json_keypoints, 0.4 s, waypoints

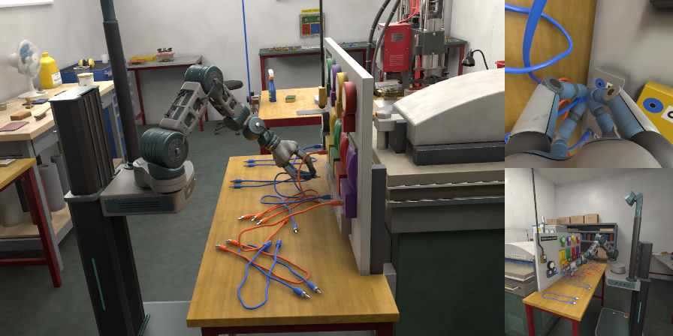R 600 120 882, 75 -7 -65, 48 -62 62, 8, tips 0 -18 154, 6 0 157, 0 9 157, -20 0 155. Base. Camera 522 -1462 1522, -8 93 -36, 100 6 -7
{"arm": {"points": [509.3, 128.9, 960.3, 593.0, 128.7, 873.1, 606.5, 111.5, 890.5], "thumb": [0.0, -17.9, 154.4], "index": [6.1, 0.0, 157.3], "middle": [0.0, 9.1, 157.2], "ring": [-20.0, 0.0, 155.1]}, "base": [0.0, 0.0, 0.000]}

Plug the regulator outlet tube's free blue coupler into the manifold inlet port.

{"arm": {"points": [524.2, 129.9, 957.1, 610.0, 126.4, 872.7, 619.5, 114.0, 885.2], "thumb": [0.0, 14.2, 130.8], "index": [-44.6, 0.0, 96.5], "middle": [0.0, -41.7, 99.2], "ring": [30.0, 1.0, 106.1]}, "base": [-0.2, 0.0, 0.000]}
